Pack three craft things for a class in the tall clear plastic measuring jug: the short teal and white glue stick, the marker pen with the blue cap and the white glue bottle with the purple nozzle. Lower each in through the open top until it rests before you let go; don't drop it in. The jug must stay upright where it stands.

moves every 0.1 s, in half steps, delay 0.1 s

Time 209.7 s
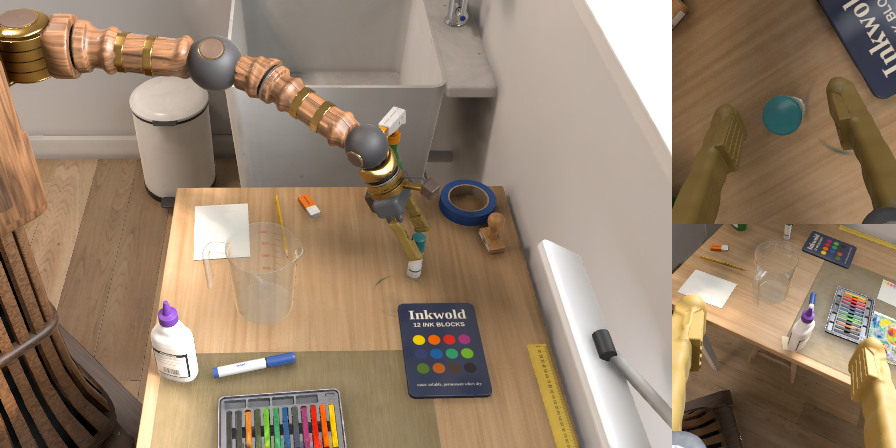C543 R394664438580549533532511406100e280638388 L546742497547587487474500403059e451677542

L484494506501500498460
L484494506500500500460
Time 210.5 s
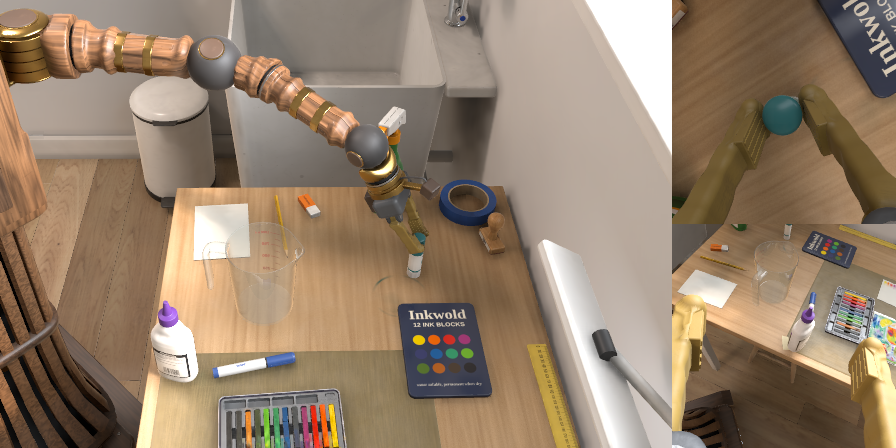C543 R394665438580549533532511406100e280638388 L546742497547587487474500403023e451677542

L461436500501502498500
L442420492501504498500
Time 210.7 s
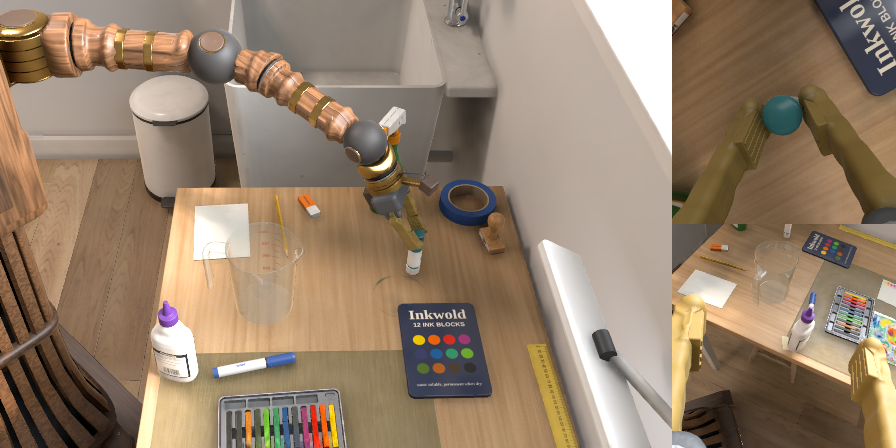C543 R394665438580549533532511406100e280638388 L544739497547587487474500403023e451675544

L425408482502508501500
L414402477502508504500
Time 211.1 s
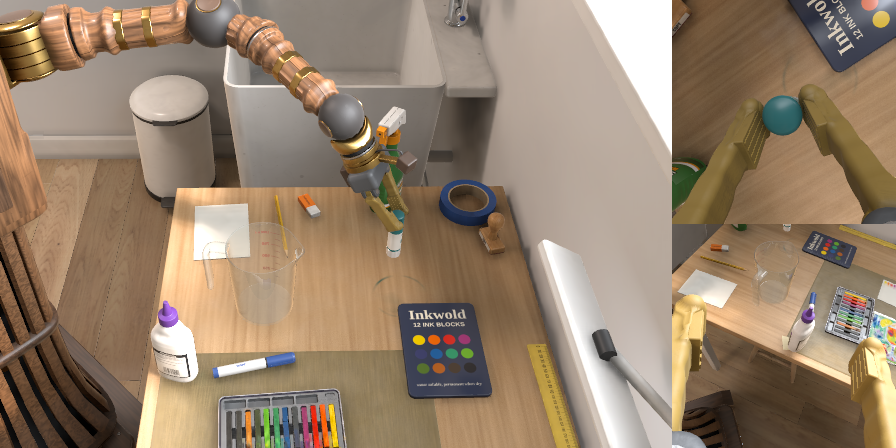C543 R394665438580549534532511406100e280638387 L533724494547587486470501405023e450664555

L403406467502510504500
L402408466502510504500
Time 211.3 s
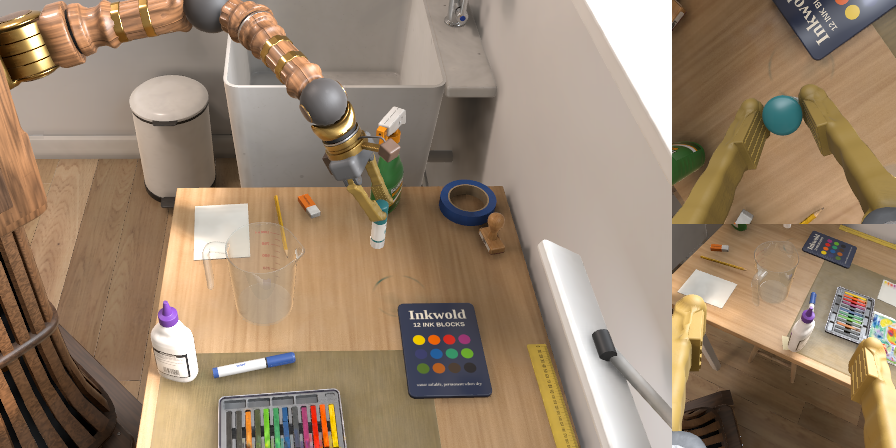C543 R394665438580549534532511406100e280638387 L527718491546587485468501405023e449659559

L397414466502510504500
L392420462504510505500
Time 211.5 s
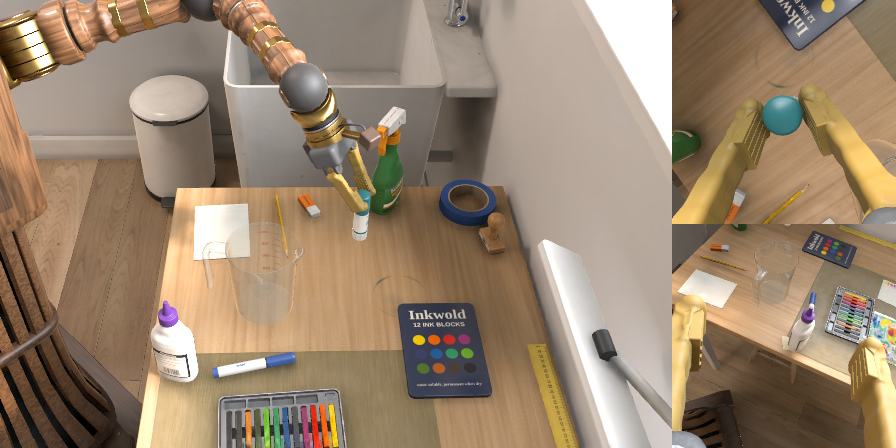C543 R394665438580549534532511406100e280638387 L517708487545588484464501407023e447655562

L385438459504510505500
L380456456504510505500
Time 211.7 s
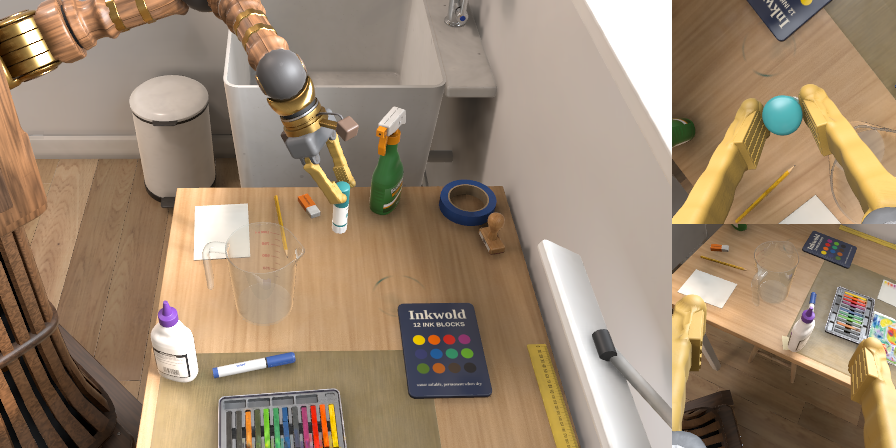C543 R394665438580549534532511406100e280638387 L508701484544588483462501408023e446652563

L377482456502510504500
L383500458502510504500
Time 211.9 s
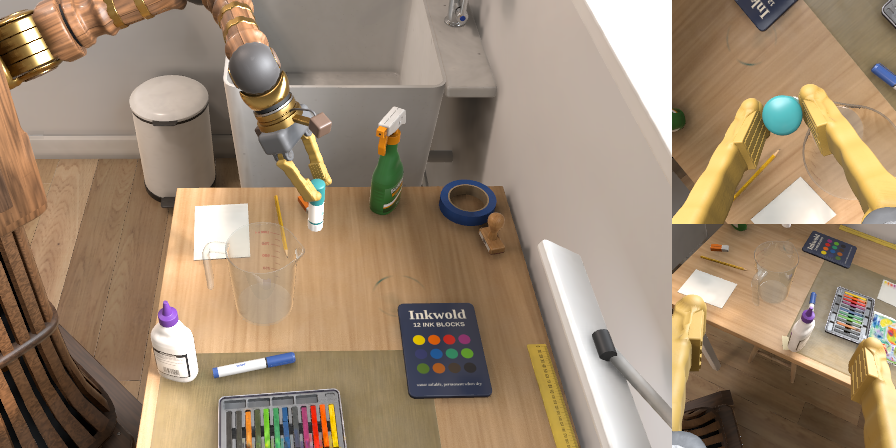C543 R394665438580549534532511406100e280638388 L498698480542589483459502409023e445649563

L403512465502508504500
L426514473502506504500
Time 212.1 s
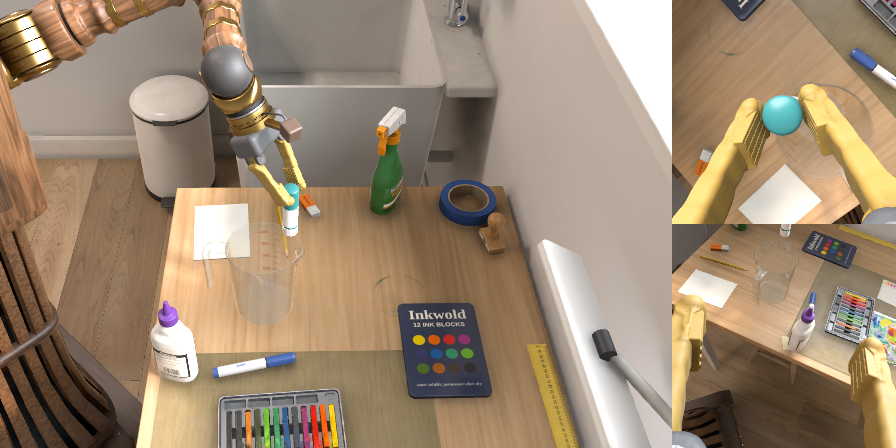C543 R394665438580549533532511406100e280638388 L488698476542589482456502410023e444647563

L456508487
hold
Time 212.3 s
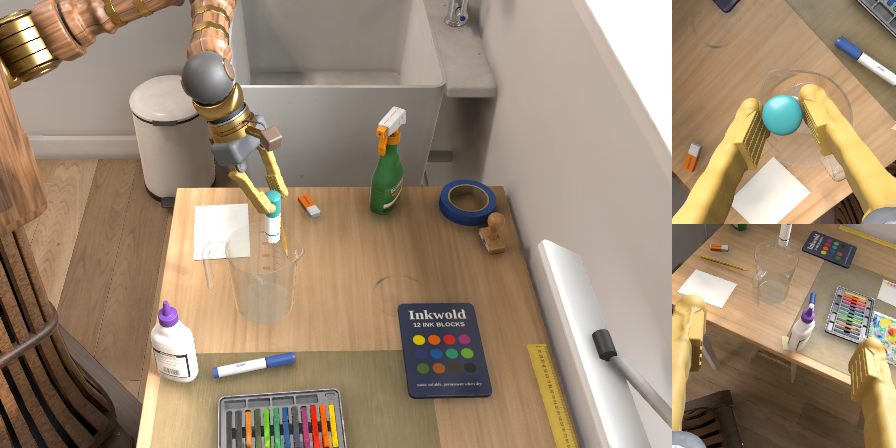C543 R394665438580549533532511406100e280638388 L483699474541590482455502411023e444646562

L492500502
hold
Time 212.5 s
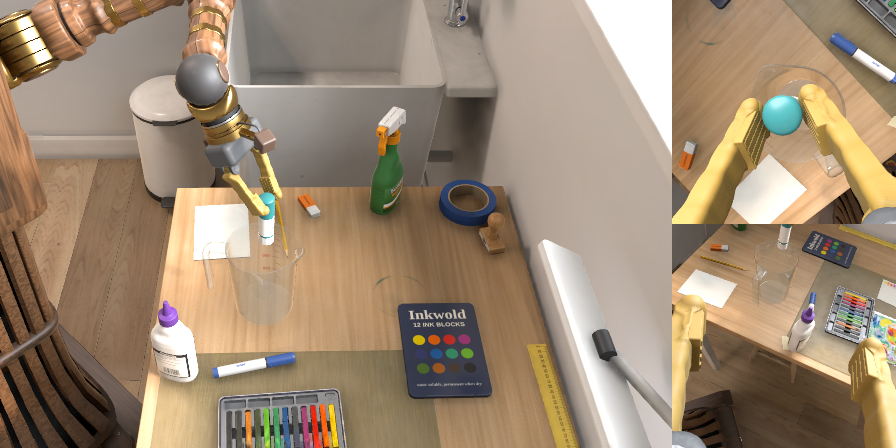C543 R394665438580549533532511406100e280638388 L481700474540590482455502411023e444646561

hold
hold
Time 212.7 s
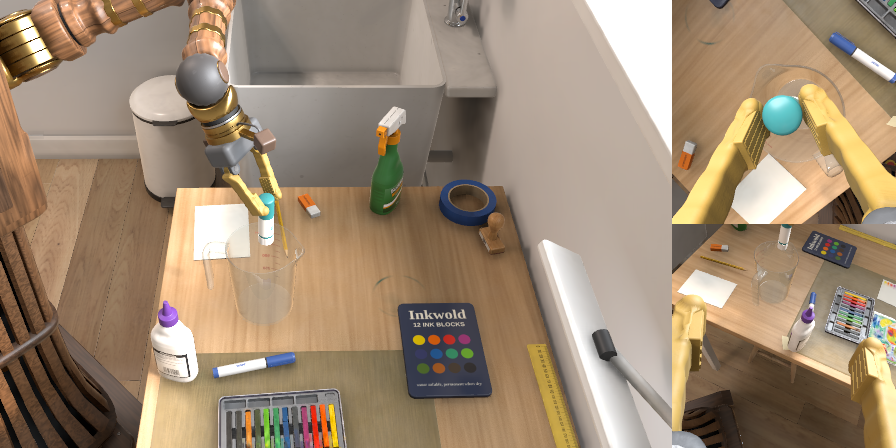C543 R394665438580549533532511406100e280638388 L481700474540590482455502411023e444646561

L499514502499498502500
L501534503
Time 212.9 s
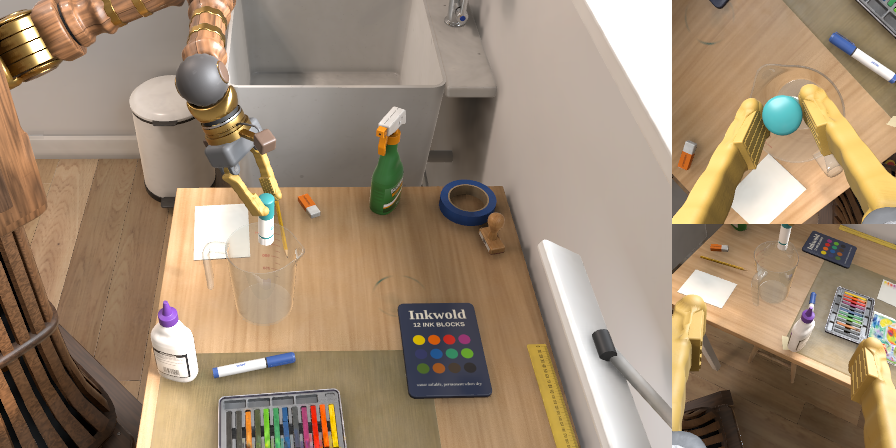C543 R394665438580549533532511406100e280638388 L481700474540590482455502411023e444646561

L501564503
L501584503
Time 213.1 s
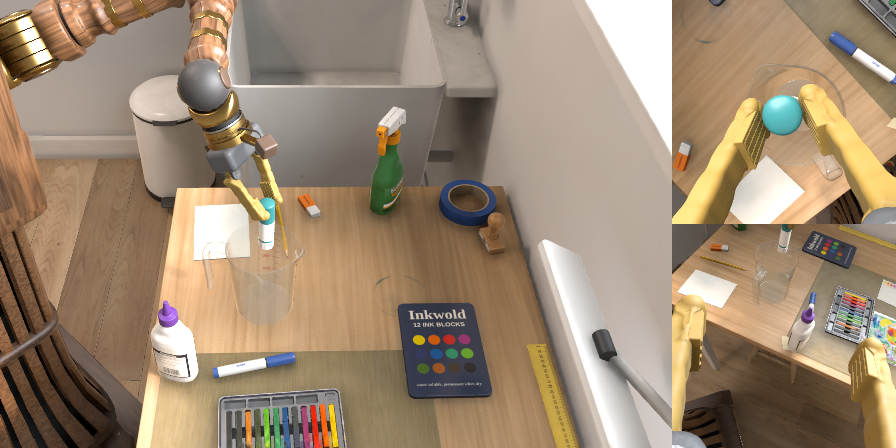C543 R394665438580549533532511406100e280638388 L481703473539590482455501411023e445647561

L498598503e521546466
L498602503
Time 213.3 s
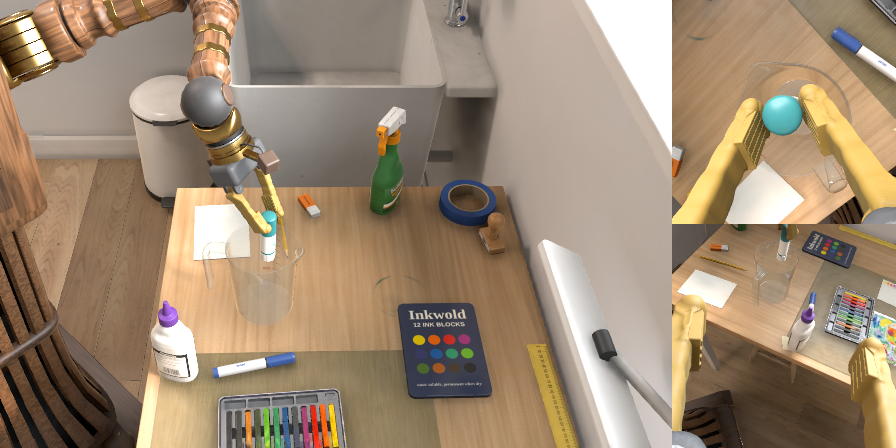C543 R394665438580549533532511406100e280638388 L482709473539590482455501410023e446649560

L498602503
L499596502
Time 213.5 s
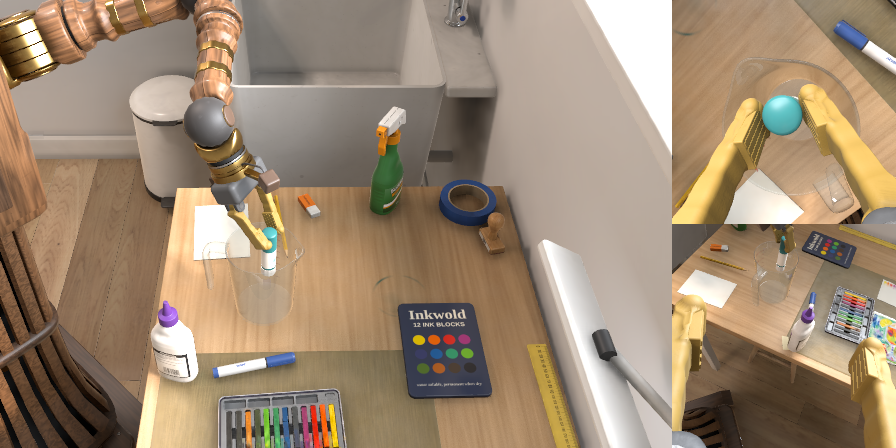C543 R394664438580549533532511406100e280637388 L482718473539590482455502410023e447653560

L499588502
L499578502
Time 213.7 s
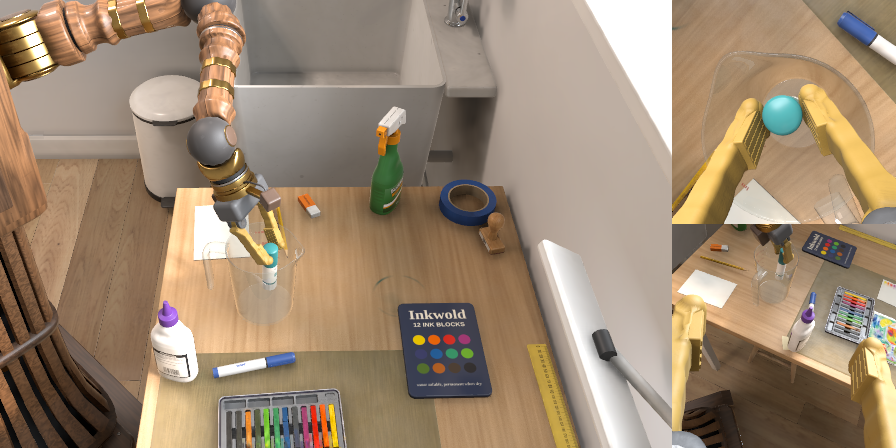C543 R394665438580549533532511406100e280637388 L482729473539590482455501410023e448656558

L498560503
L496542502
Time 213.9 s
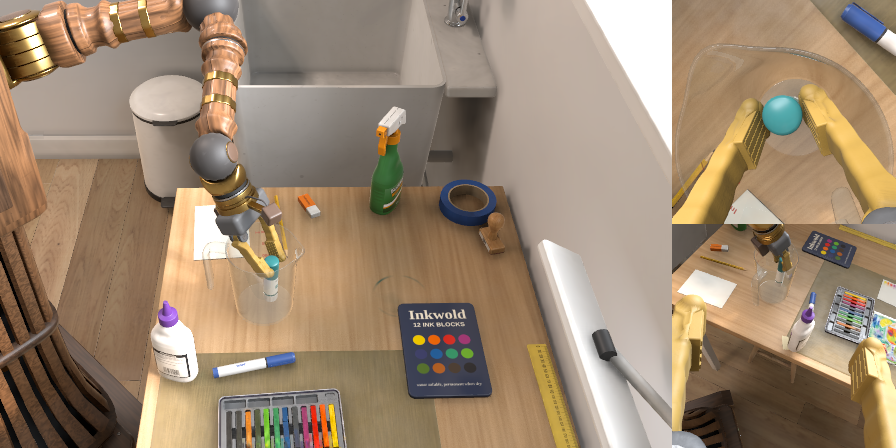C543 R394665438580549533532511406100e280637388 L482736473539590482456501410023e449659557

L496528502
L498522503500498500500
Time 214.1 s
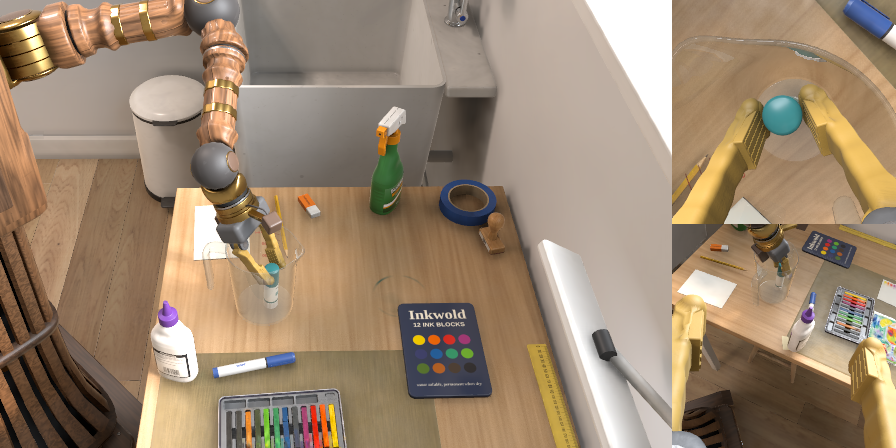C543 R394665438580549533532511406100e280637388 L482739473539590482455501410023e449660556

L498514503
hold
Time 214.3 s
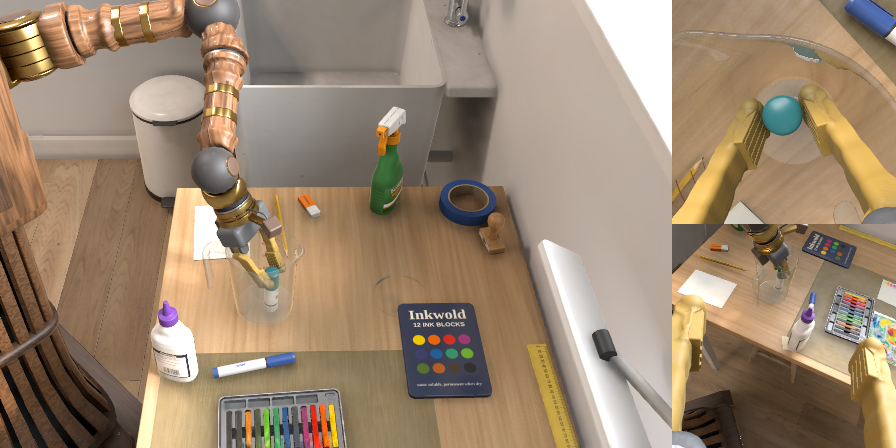C543 R394664438580549533532511406100e280637388 L482741473539590482456501410023e450661555

hold
hold
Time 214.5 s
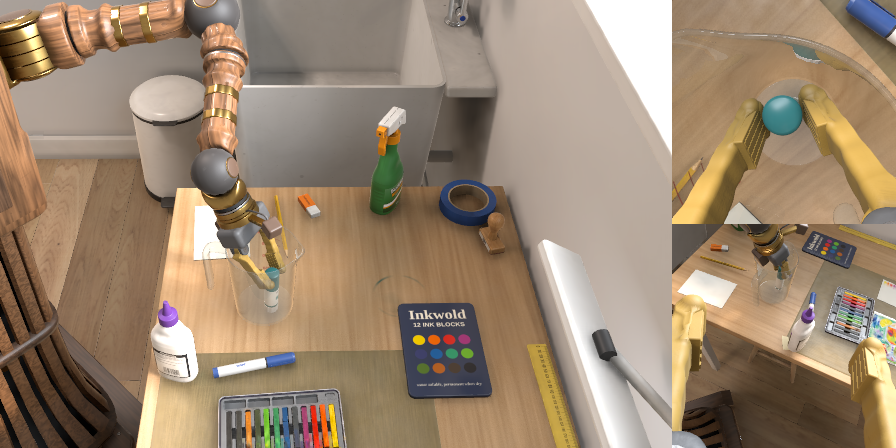C543 R394664438580549533532511406100e280637388 L482741473540590482456501410023e450661555

L498502503500500500514
hold
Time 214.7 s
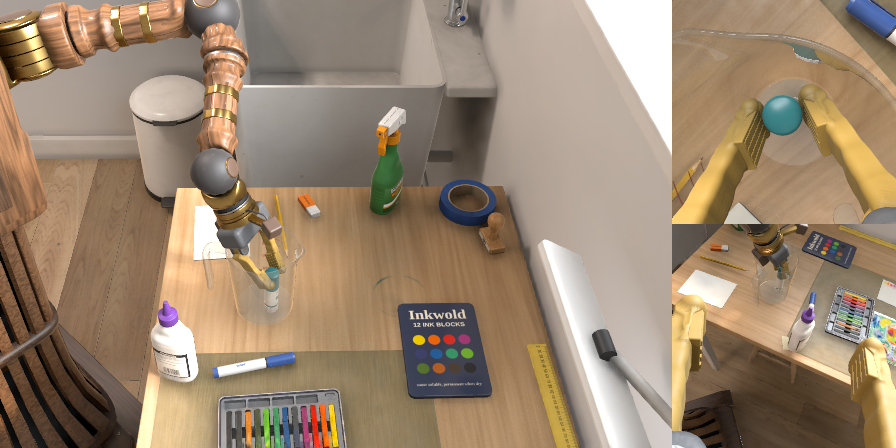C543 R394664438580549533532511406100e280637388 L482741473540590482456501410023e450661555

hold
L496498502
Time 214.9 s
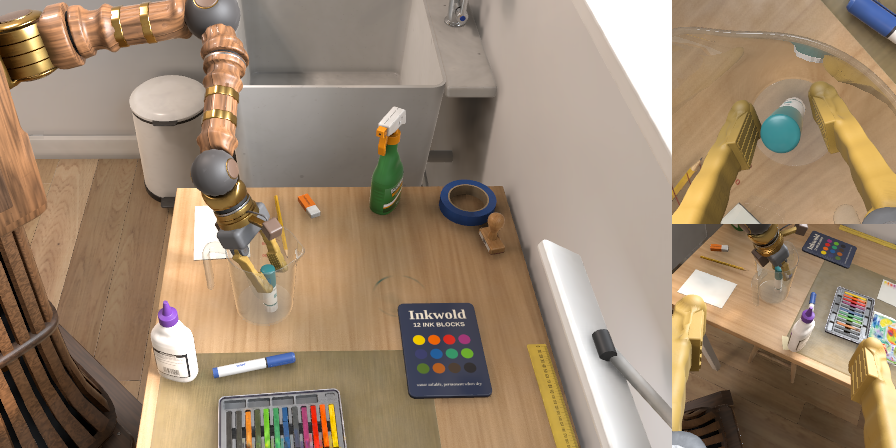C543 R394665438580549533532511406100e280637388 L482742473540590482456501410036e450661555

hold
hold
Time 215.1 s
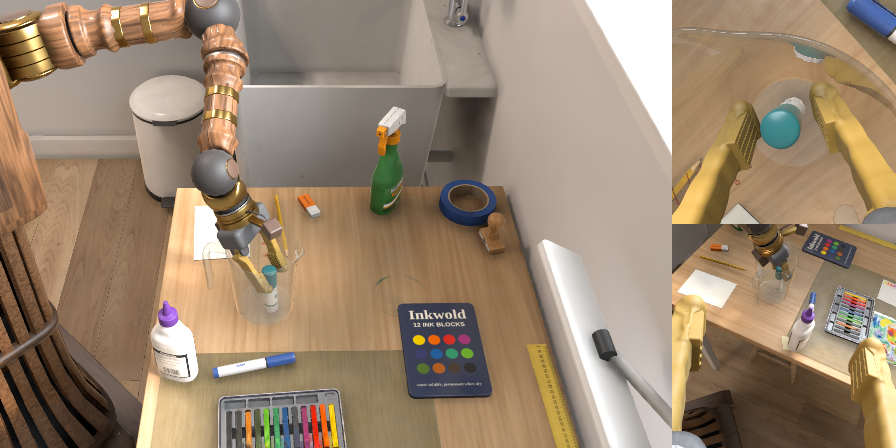C543 R394665438580549533532511406100e280637388 L482742473540590482456501410037e450662555

hold
hold
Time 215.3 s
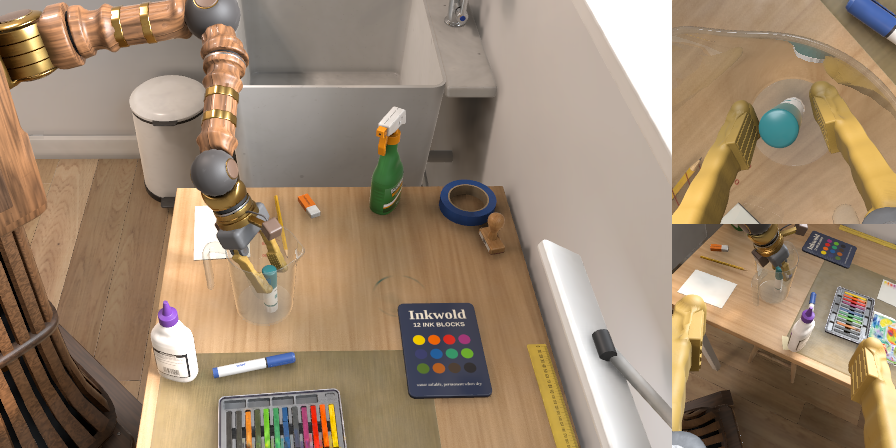C543 R394665438580549533532511406100e280637388 L482742473540590482456501410037e450661555

hold
L494480505
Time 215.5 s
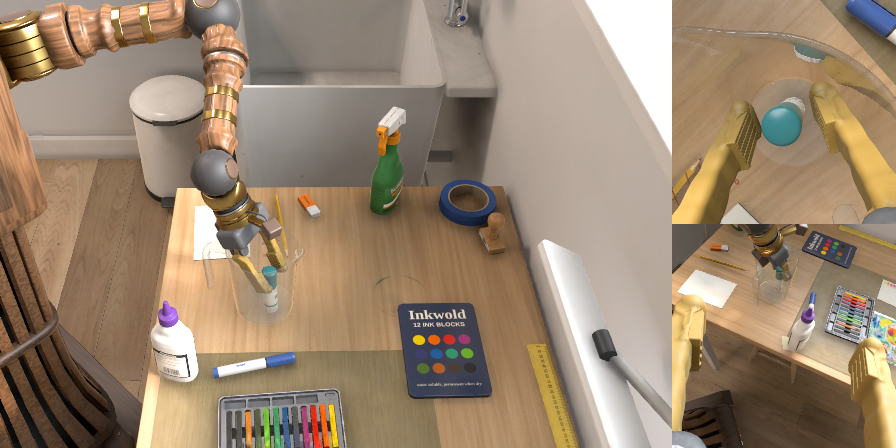C543 R394665438580549533532511406100e280637388 L482742473540590482456501410037e450661555

L490460508
L486428510
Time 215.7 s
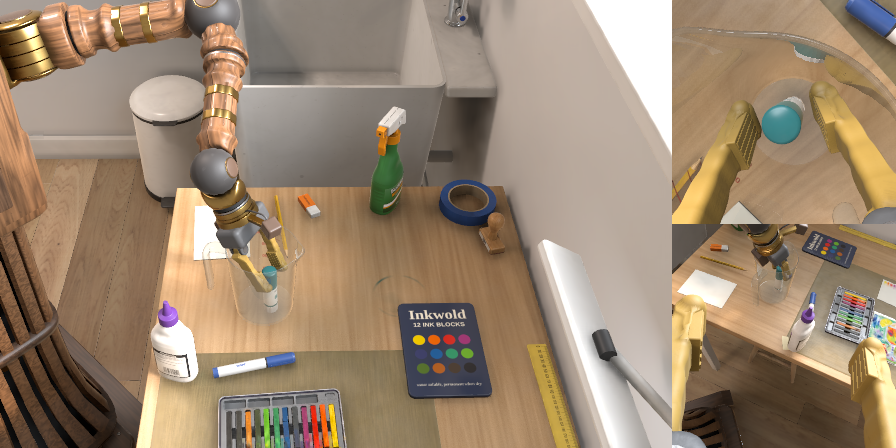C543 R394665438580549533532511406100e280637388 L482740473540590482456501410037e450661555

L490406508
L510392492501492503500
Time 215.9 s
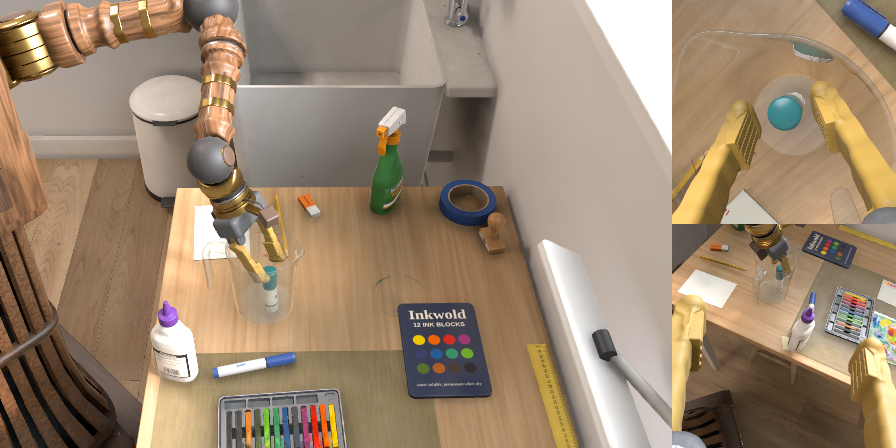C543 R394665438580549533532511406100e280637388 L481736474540590482456501410037e449659557

L535396473501484503500
L551420440499472504500
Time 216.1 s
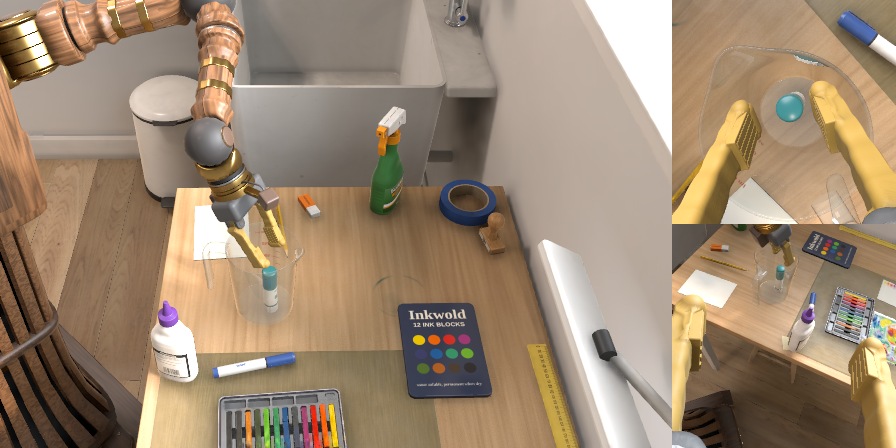C543 R394664438580549533532511406100e280637387 L482725473540590483458501409037e448655558

R498500503 L551448411501466506503
L534478390501460506500
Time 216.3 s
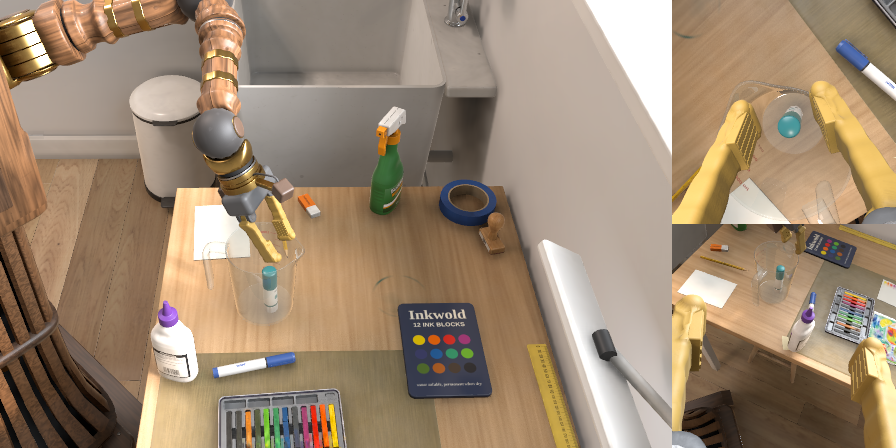C543 R394664438580549533532511406100e280637387 L486719470540591485463501407037e448652553

L512504380499460504500
L492540395499458504500
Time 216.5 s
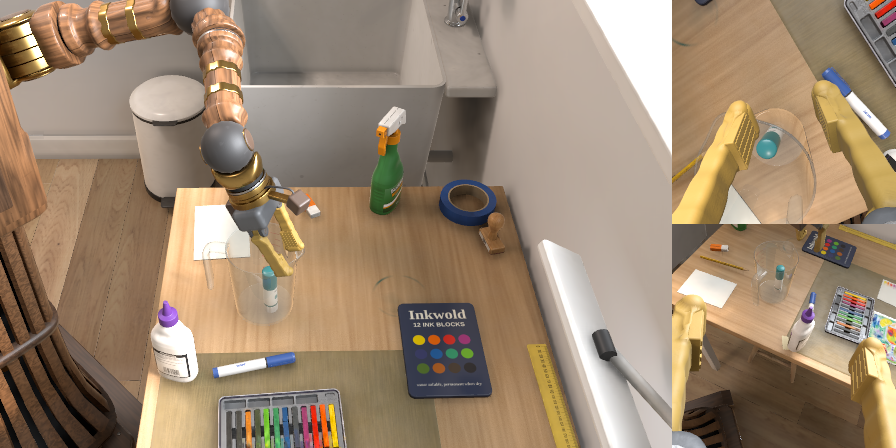C543 R394665438580549533532511406100e280637388 L491716458539592491477500403040e447650541

L477574421499456504500
L469606457499456504500
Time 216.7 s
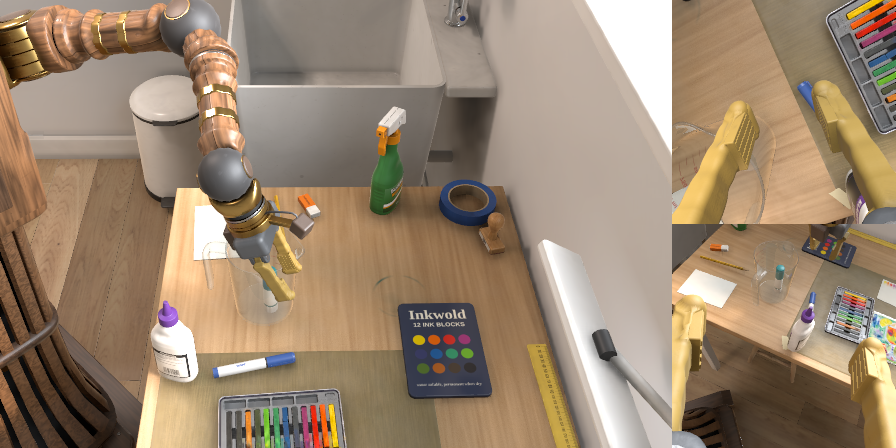C543 R394665438580549533532511406100e280637388 L490720448538592496490500401040e445652527

L465624483499458504503
L464630502498462503500
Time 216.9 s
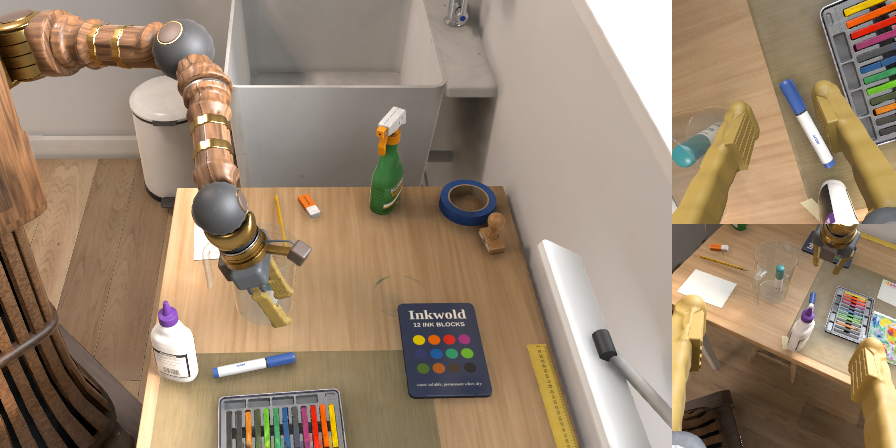C543 R394665438580549533532511406100e280637388 L488726445537593500500500400040e444656518

L467622506498466503500
L470600508499472502500
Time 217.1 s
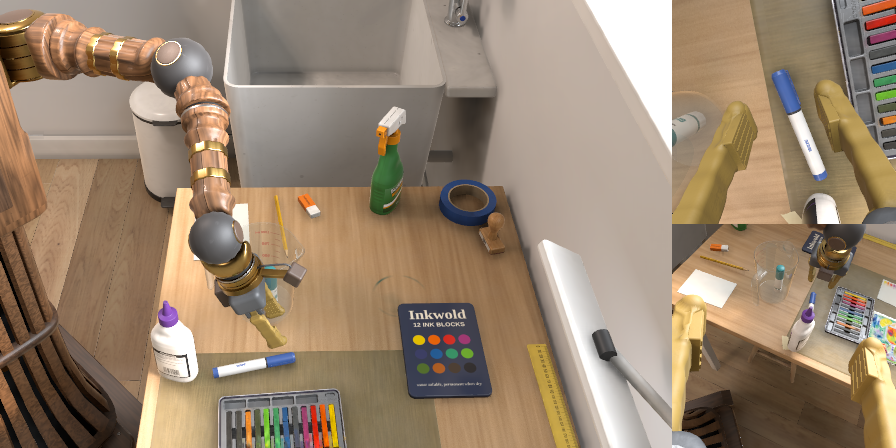C543 R394665438580549533532511406100e280637388 L486738444535593504512500401043e443662514

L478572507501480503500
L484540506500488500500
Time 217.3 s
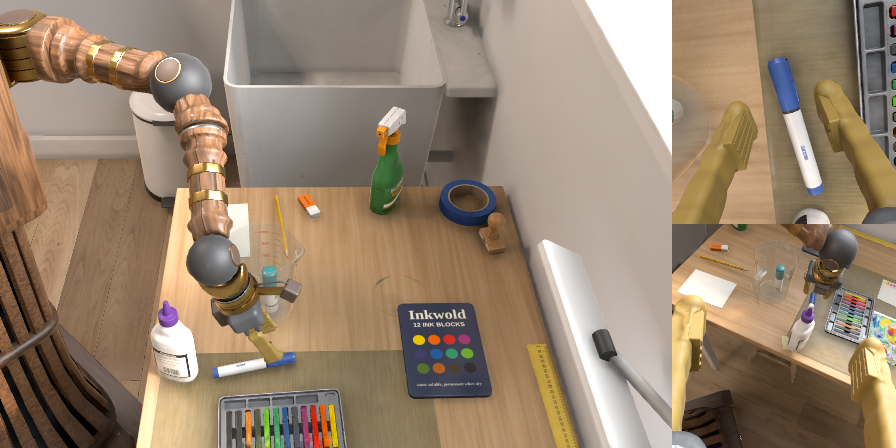C543 R394665438580549533532511406100e280637388 L483748444534594507521500402043e443667511

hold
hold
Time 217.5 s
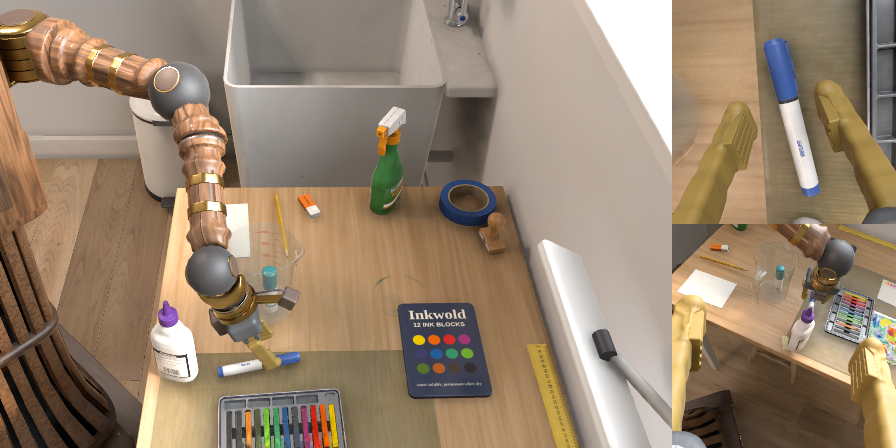C543 R394665438580549533532511406100e280637388 L482753445533594509525500403043e442670509

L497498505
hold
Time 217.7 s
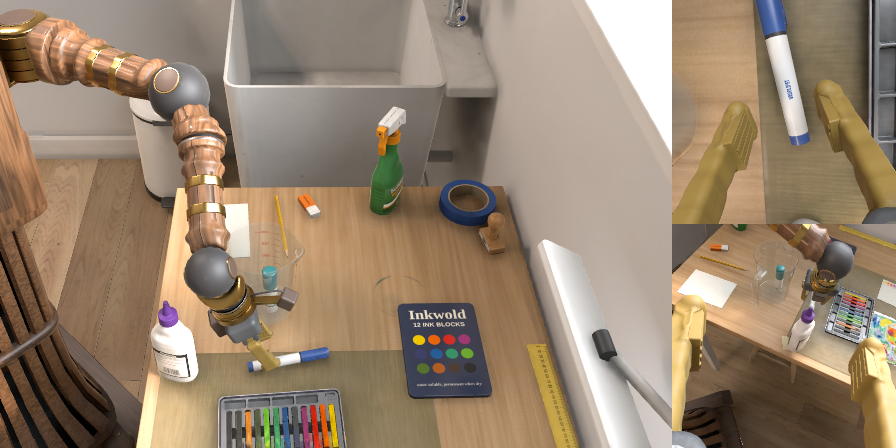C543 R394665438580549533532511406100e280637388 L482753445533594509526500404043e442670509

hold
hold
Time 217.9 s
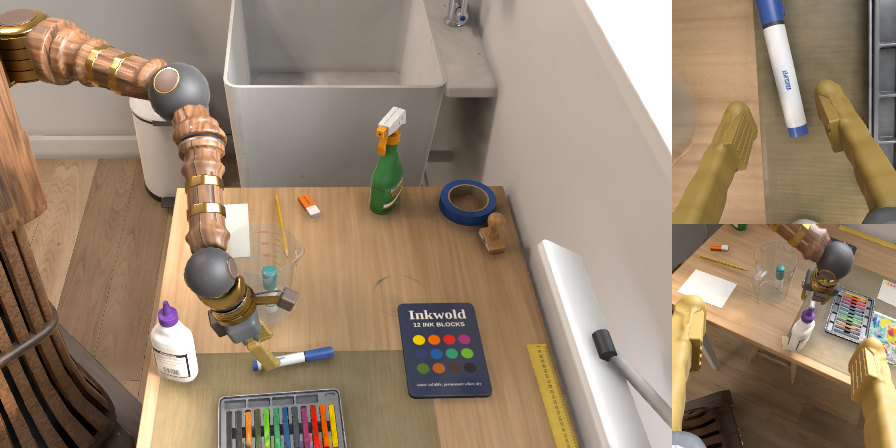C543 R394665438580549533532511406100e280637388 L482753445533594509526500403043e442670509

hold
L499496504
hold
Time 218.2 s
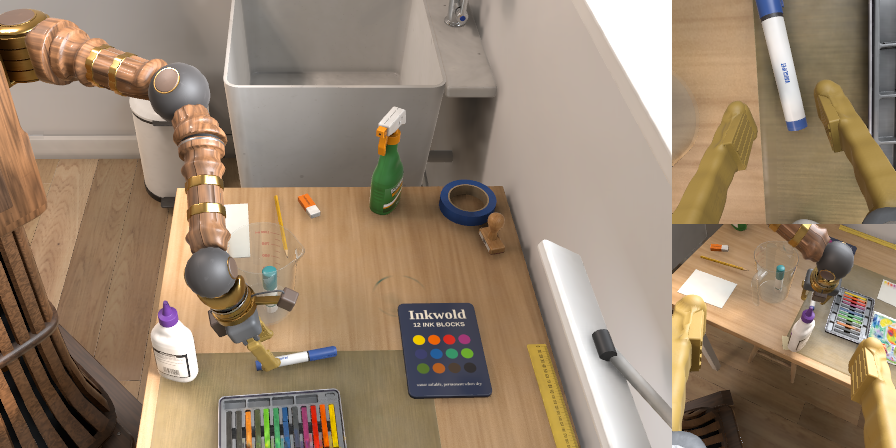C543 R394665438580549533532511406100e280637388 L482753445533594509526500403043e442670509

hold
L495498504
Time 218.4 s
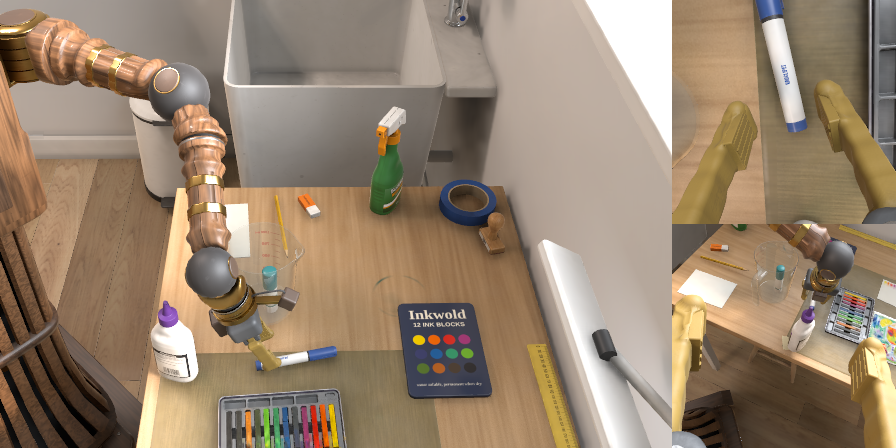C543 R394665438580549533532511406100e280637388 L482753445533594509526500403043e442670509

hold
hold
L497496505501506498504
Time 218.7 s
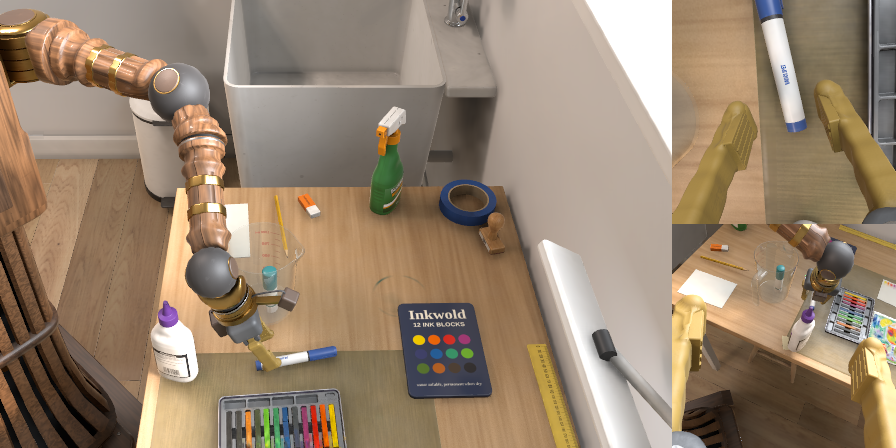C543 R394665438580549533532511406100e280637388 L482753445533594509526500403043e442670509

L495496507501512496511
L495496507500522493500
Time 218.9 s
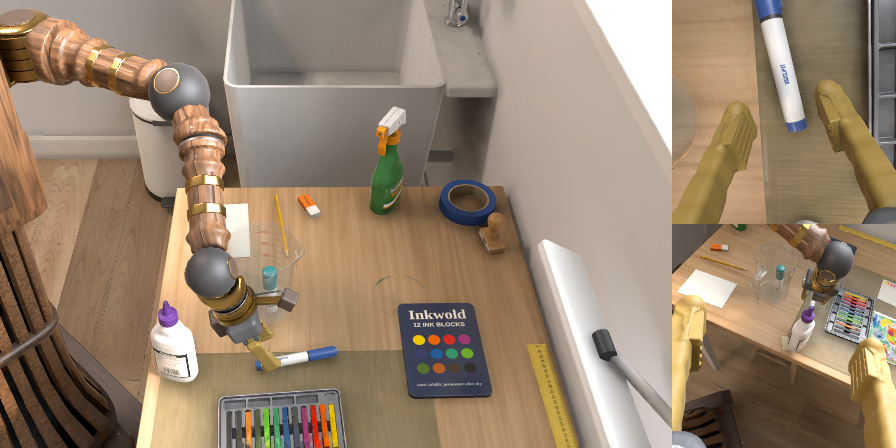C543 R394665438580549533532511406100e280637388 L482753445533594509525500403044e442670509

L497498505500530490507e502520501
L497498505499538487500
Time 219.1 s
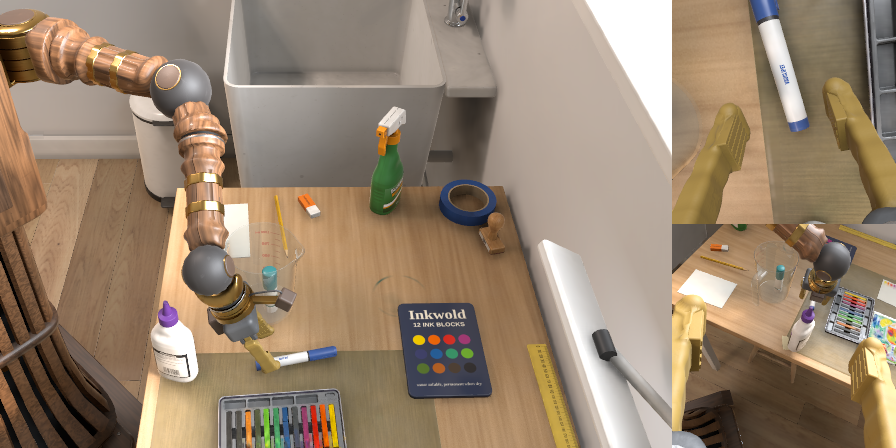C543 R394665438580549533532511406100e280637388 L482753445535593507520500402054e442669510

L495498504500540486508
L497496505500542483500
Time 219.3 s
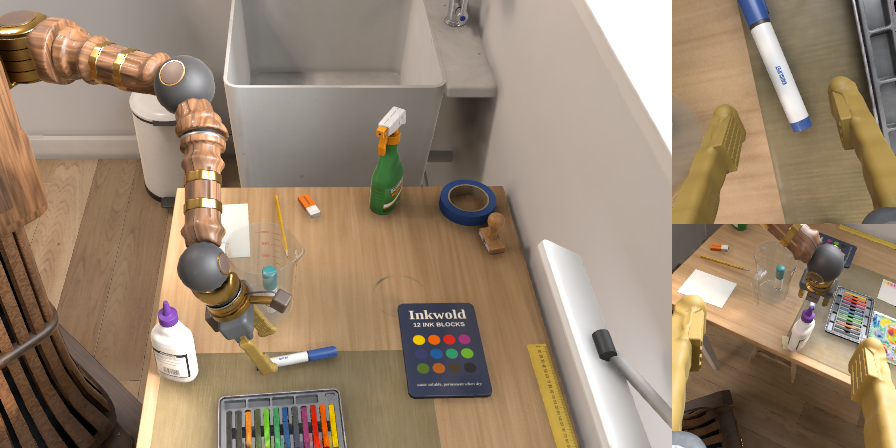C543 R394665438580549533532511406100e280638388 L482753445540592502506499400064e444669513

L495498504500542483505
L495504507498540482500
